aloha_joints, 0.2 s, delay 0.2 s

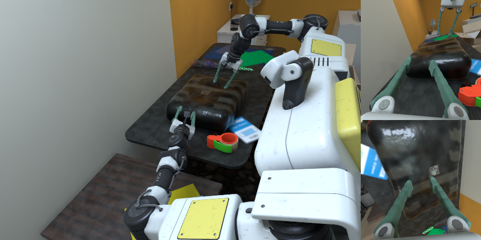R joints 30 104 17 115 -75 5 33, 527 -573 214, 37 -2 -93, 93 -4 38, 50. L joints 102 7 -92 89 6 -9 -140, 603 -280 190, 29 -96 -4, -86 -24 -45, 50. Torso joints 297. Camera 159 619 851, 39 -72 -57, -90 -42 -8
[1.784, 0.118, -1.604, 1.548, 0.113, -0.149, -2.446, 0.40, 0.526, 1.808, 0.299, 2.001, -1.312, 0.095, 0.580, 0.40, 0.297]

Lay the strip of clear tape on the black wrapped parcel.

done
